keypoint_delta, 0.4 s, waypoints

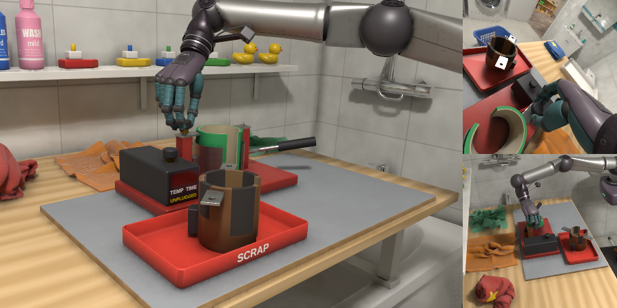R -86 165 830, 0 100 0, -47 0 -88, 24, tips 15 26 125, 24 66 125, 6 65 126, -10 40 66, -21 39 60. Camera 324, 1 26 96, 100 -4 0

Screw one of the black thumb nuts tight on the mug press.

R501501499505499472496500530t502516496i498493498m500493497r500500497l501500497
